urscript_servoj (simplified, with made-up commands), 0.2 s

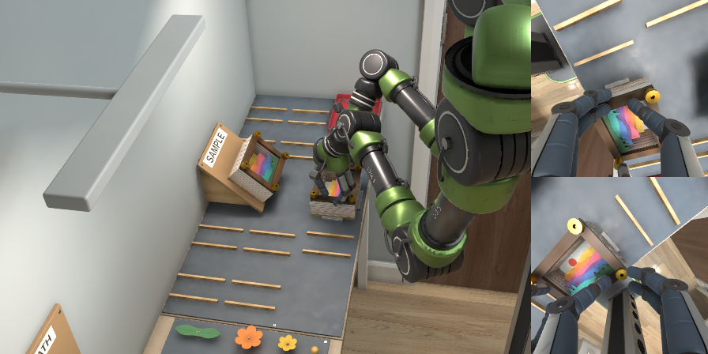R joints 43 -13 122 43 -110 97, 332 -361 93, 0 0 -100, -57 -82 0, 22, tips 0 -20 145, 12 18 146, -12 19 146. L joints -62 16 86 -24 -70 -141, 375 -236 73, 0 0 -100, 91 -41 0, 22, tips 0 20 145, 12 -19 147, -12 -20 147. Torso joints 673. Base. Camera 158 946 1128, 24 -74 -63, -97 -24 -8
right: servoj([0.7561, -0.2222, 2.1358, 0.7483, -1.9228, 1.6926])
right: rq_move(211)
right: set_thumb([0.000, -0.020, 0.145])
right: set_index([0.012, 0.018, 0.146])
right: set_middle([-0.012, 0.019, 0.146])
left: servoj([-1.0757, 0.2838, 1.4966, -0.4263, -1.2175, -2.4578])
left: rq_move(210)
left: set_thumb([0.000, 0.020, 0.145])
left: set_index([0.012, -0.019, 0.147])
left: set_middle([-0.012, -0.020, 0.147])
set_torso([0.673])
set_base([0.000, 0.000, 0.0000])

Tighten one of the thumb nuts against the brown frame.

right: servoj([0.7579, -0.2327, 2.1109, 0.7400, -1.8983, 1.6669])
right: rq_move(226)
right: set_thumb([0.000, -0.018, 0.145])
right: set_index([0.012, 0.016, 0.146])
right: set_middle([-0.012, 0.017, 0.146])
left: servoj([-1.0760, 0.2823, 1.4868, -0.4275, -1.2120, -2.4539])
left: set_thumb([0.000, 0.020, 0.146])
left: set_middle([-0.012, -0.019, 0.146])
set_base([0.000, 0.000, 0.0001])
